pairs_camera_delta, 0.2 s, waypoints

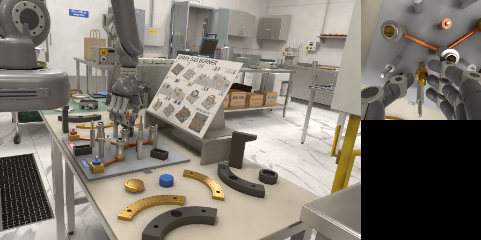R -204 1 1084, -8 96 27, -58 18 -80, 22, tips 0 -24 176, 30 21 178, 0 21 178, -30 21 178. Base. Camera 405, 8 -96 -27

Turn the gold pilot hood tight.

position x=+0 y=+0 z=+0 rotation rx=+0.0 ry=+0.2 rz=+0.1 grip=-10 thumb thumb_x=+0 thumb_y=+5 thumb_z=+0 index index_x=+0 index_y=-4 index_z=+0 middle middle_x=+0 middle_y=-5 middle_z=+0 ring ring_x=+0 ring_y=-5 ring_z=+0
